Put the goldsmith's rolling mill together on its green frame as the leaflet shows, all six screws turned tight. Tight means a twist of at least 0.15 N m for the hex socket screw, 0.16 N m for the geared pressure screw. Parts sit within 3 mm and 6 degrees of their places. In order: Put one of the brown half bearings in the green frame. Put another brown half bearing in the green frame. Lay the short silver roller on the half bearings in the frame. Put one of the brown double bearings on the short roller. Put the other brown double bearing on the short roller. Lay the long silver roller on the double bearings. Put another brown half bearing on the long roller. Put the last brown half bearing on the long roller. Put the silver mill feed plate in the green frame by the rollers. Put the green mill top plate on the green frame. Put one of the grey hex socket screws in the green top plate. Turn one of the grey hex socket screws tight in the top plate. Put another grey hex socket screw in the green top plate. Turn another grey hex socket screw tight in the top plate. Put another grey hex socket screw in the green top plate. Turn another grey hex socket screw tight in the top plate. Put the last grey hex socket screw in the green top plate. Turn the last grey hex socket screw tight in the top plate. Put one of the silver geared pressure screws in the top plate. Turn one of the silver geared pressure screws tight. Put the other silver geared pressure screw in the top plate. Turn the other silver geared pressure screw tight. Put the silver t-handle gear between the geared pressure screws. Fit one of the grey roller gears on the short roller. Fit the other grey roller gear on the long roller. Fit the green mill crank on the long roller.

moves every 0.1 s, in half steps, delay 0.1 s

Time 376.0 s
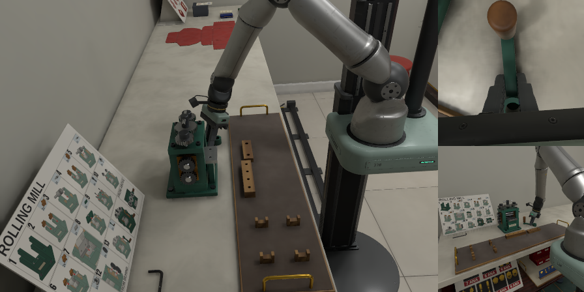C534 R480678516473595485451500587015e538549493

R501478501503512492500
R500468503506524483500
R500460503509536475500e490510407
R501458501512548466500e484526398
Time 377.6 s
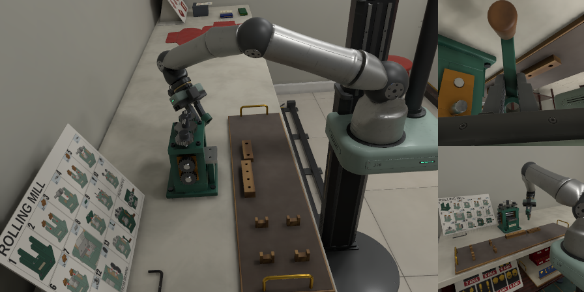C534 R479654508543575450575500566016e520576483

R478502477464554480500e510506599
R476504476462554484500e517500595
R473504473461554488500e521498585
R472506471462554492500e518500564
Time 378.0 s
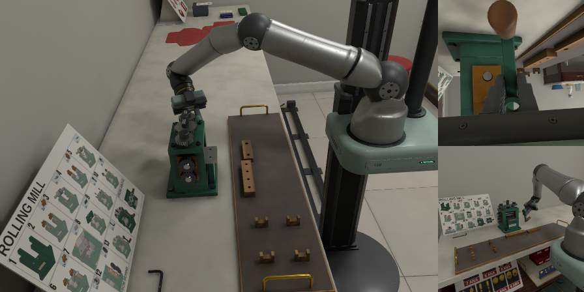C534 R474655503526551418595500531016e521579503

R475506474468544495500
R483504480477532497500
R489502489486520500500
R496500496
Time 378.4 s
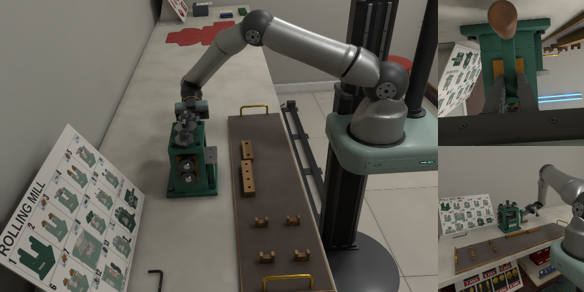C534 R469656498502532405600500502016e524579512

hold
hold
R500498492
R500498486
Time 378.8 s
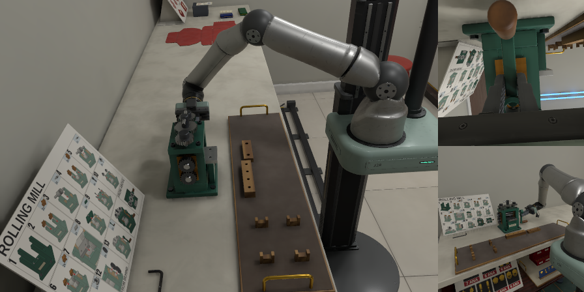C534 R469657497500531405600500500016e524579513

R499496484
R500498486
R500498477
R500500472
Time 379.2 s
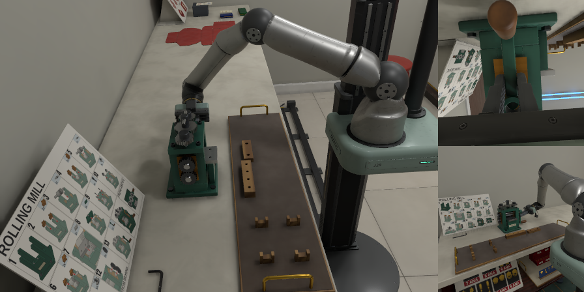C534 R469656494500531405600500500016e524578511

R500500475
R500498486
R500498494
hold
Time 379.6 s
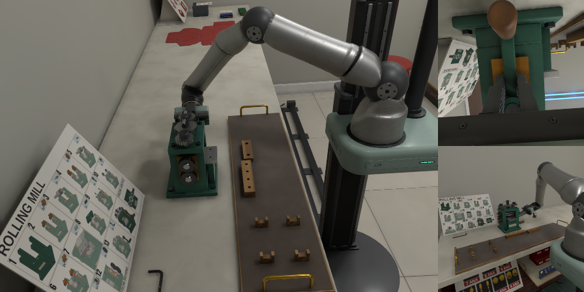C534 R469656489500531405600500500016e524576509

hold
R501500501500500500511
hold
hold
hold
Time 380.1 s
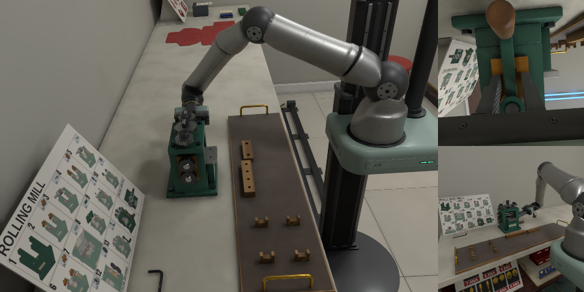C534 R469656489500531405600500500027e524576509

hold
hold
R498498510
R500492523
R501484538
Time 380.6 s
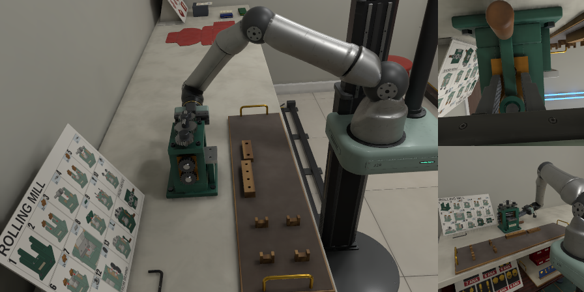C534 R469656490500531405600500500027e524576509

R499474545
R498454544
R501434535e522470523
R501418530e531458526
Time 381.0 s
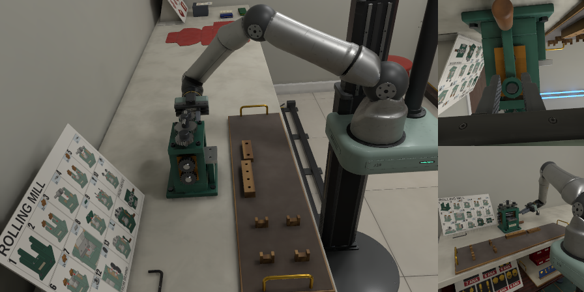C534 R469650499500531405600500500027e526575513

R501412527e535456527
R498410527e534460526
R500416528e532468527
R501436527e527480527
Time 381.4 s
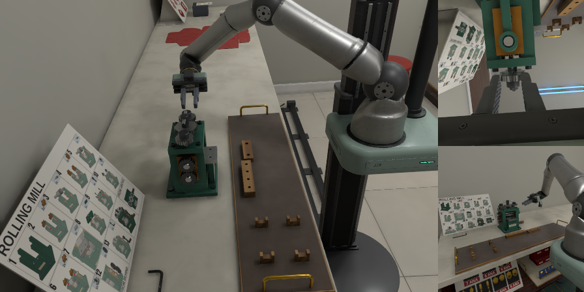C534 R469631505500531405600500500027e533565519

R500456523e517492520
R498478513
hold
hold
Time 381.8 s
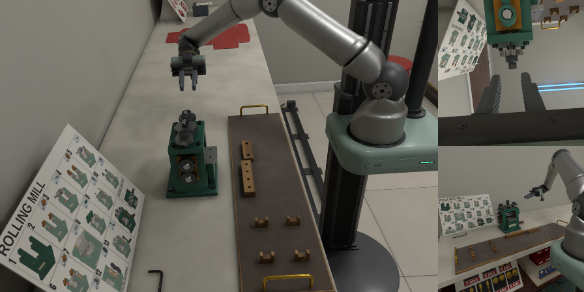C534 R469621510500531405600500500027e538562523

hold
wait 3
R500502500
hold
hold
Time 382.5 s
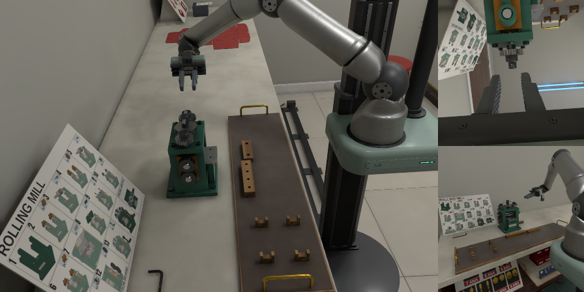C534 R469621510500531405600500500027e538563523

hold
hold
hold
hold
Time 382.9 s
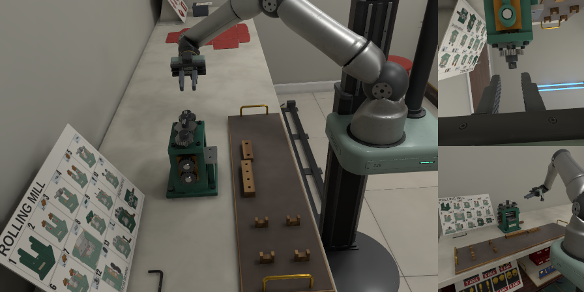C534 R469621510500531405600500500027e538563523

hold
hold
hold
hold
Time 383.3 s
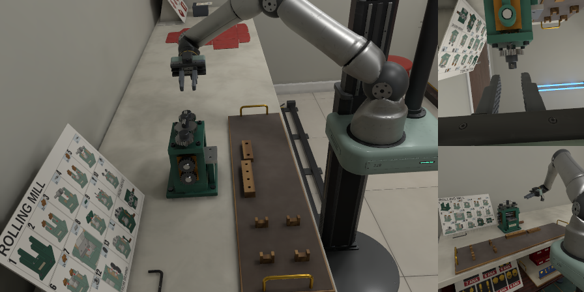C534 R469621510500531405600500500027e538563523

done
